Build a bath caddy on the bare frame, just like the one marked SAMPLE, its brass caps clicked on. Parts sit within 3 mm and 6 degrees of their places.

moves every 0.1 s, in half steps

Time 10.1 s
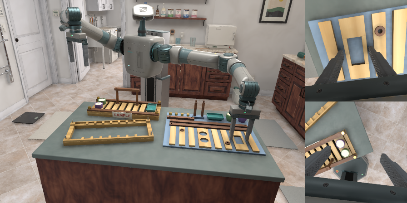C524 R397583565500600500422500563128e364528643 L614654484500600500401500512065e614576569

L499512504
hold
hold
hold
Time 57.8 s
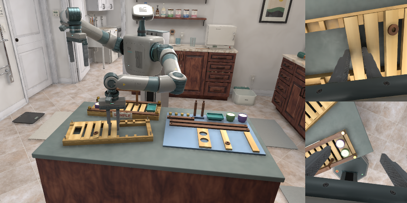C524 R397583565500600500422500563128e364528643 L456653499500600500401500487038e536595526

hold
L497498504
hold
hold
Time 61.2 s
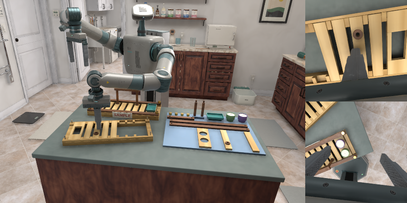C524 R397583565500600500422500563128e364528643 L437650497500600500401500487000e516592526

hold
hold
hold
hold
L516486501500500500512
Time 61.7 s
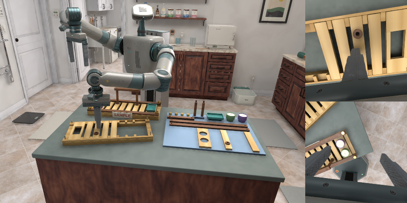C524 R397583565500600500422500563128e364528643 L437649497500600500401500487000e516592526

L539474500500502500525
L574466497e566486495
L607466496500504500512e595484495
L632472493500506500500e620488501
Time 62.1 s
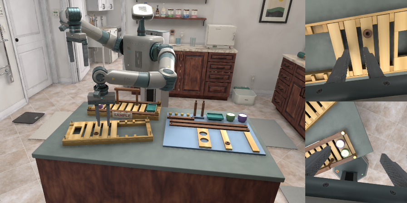C524 R397583565500600500422500563128e364527643 L446645496500600500401500488037e525590525

L645478491500506500500e629492507
L651482493500506500500e632492513
L651484493500506498500e627488518
L653488493502506498500
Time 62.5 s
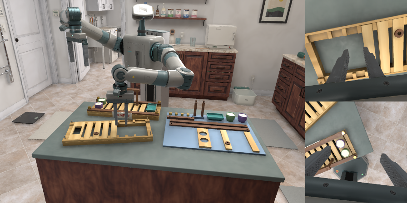C524 R398583565500600500422500563128e364528643 L469642494499600499400499492037e547588527

L653490493502506498500
L653490493502506498500
L653492493500508498500
L653494493
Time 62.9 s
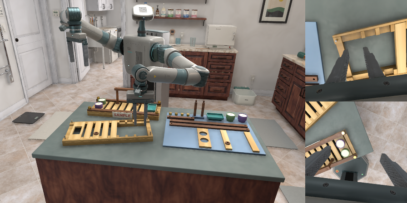C524 R398583565500600500422500563128e364528643 L490641493500600500400500495037e568586533

L653496493500506500500
L653496493500506500500
L653498493500508500500
L653498491
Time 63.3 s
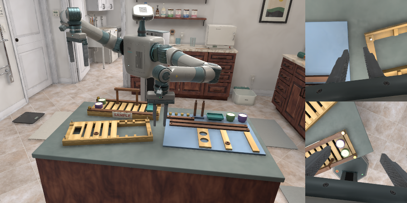C524 R398583565500600500422500563128e364528643 L515641491499600500400499499037e586584542

L653498491500506498500
L653500491500506498500
L653500493500508498500
L653502493
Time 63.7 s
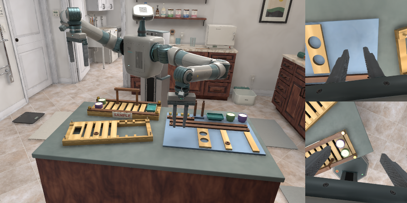C524 R397583565500600500422500563128e364528643 L542641489500600500400500503037e599581552

L653504493500506500500
L653506493498506500500
L653508493498506500500
L653510491498506500500
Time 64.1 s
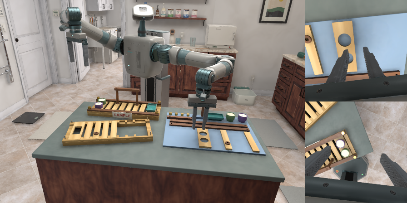C524 R398583565500600500422500563128e364528643 L566642488500600500400500507037e609577562

L651514491500506498500
L644518493500506498500
L632522495498506498500
L603526497
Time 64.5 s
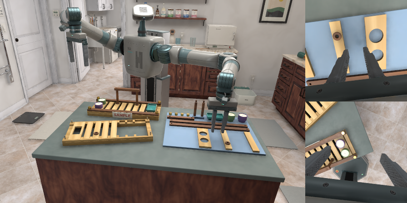C524 R397583565500600500422500563128e364528643 L587645486500600501400499510037e613574568

L574526497
L541520500
hold
hold
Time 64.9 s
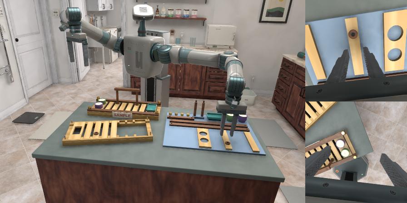C524 R398583565500600500422500563128e364528643 L599649485500600500401500511037e614574569

L502498502500500500500
hold
hold
hold
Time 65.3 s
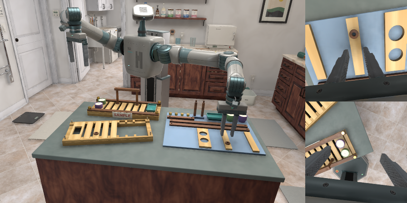C524 R397583565500600500422500563128e364528643 L599649485500600500401500511037e614574569

L499510504
L499522504
L499532506
L499532504
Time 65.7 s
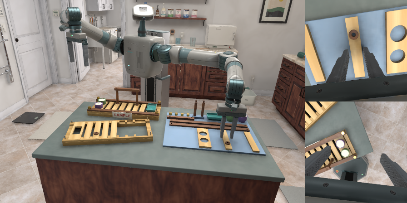C524 R397583565500600500422500563128e364528643 L599653485500600500401500511037e614574569

L499524504
L499514504
hold
L500500502
